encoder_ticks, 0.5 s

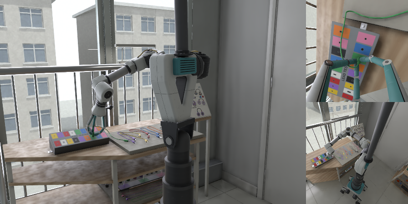R joints 99 17 -115 94 -114 62 117, 604 21 81, 45 0 -89, -77 50 -39, 5, tips 0 -6 198, 13 8 199, -6 2 199. Torso joints 348. Base. Camera -628 870 533, 65 -74 -18, -75 -66 -1
3180,2241,737,3112,754,2755,3374,5,0,-6,198,13,8,199,-6,2,199,348,0,0,2048

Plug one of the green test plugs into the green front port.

3179,2240,738,3111,755,2756,3375,0,0,3,195,-1,-1,193,7,-4,193,347,0,0,2048
